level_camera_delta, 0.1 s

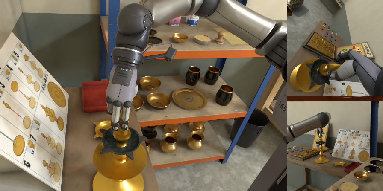R -8 332 354, -1 100 2, -18 2 -98, 25, tips 13 20 105, 20 58 106, 4 59 105, -9 35 47. Base. Camera 578, 6 60 80, 99 -10 0

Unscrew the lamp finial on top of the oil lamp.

R500501499499429499485t500516496i499492498m500493498r500500501 B500500500
